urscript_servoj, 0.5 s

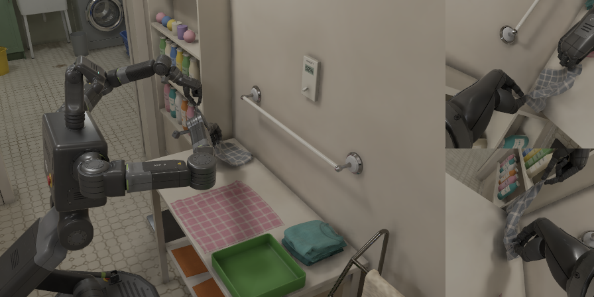R joints 95 17 -86 90 58 -48 12, 586 88 872, 37 2 -93, 39 90 18, 0, tips 16 43 122, 21 57 125, 4 55 124, -12 52 122, -28 53 109. L joints 104 60 -76 95 85 -61 7, 602 275 985, 18 -3 -98, -86 48 -17, 0, tips 15 -40 123, 16 -54 124, 6 -45 63, -10 -43 56, -22 -42 51. Torso joints 183. Base. Camera -90 -1461 1841, 37 78 -50, 90 -44 -2
servoj([1.6542, 0.3013, -1.5028, 1.5768, 1.0174, -0.8461, 0.2017]) # right
rq_move(255) # right
set_thumb([0.016, 0.043, 0.122]) # right
set_index([0.021, 0.057, 0.125]) # right
set_middle([0.004, 0.055, 0.124]) # right
set_ring([-0.012, 0.052, 0.122]) # right
set_little([-0.028, 0.053, 0.109]) # right
servoj([1.8095, 1.0419, -1.3321, 1.6610, 1.4750, -1.0686, 0.1267]) # left
rq_move(255) # left
set_thumb([0.015, -0.040, 0.123]) # left
set_index([0.016, -0.054, 0.124]) # left
set_middle([0.006, -0.045, 0.063]) # left
set_ring([-0.010, -0.043, 0.056]) # left
set_little([-0.022, -0.042, 0.051]) # left
set_torso([0.183])
set_base([0.000, 0.000, 0.0000])

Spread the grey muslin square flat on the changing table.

servoj([1.7773, 0.3792, -1.4444, 1.6000, 1.1401, -0.9304, 0.1154]) # right
set_thumb([0.016, 0.049, 0.120]) # right
set_index([0.020, 0.050, 0.123]) # right
set_middle([0.005, 0.053, 0.123]) # right
servoj([1.8645, 1.0059, -1.3432, 1.6989, 1.2884, -1.1205, 0.3451]) # left
set_thumb([0.019, -0.067, 0.110]) # left
set_index([0.021, -0.027, 0.110]) # left
set_little([-0.021, -0.042, 0.051]) # left
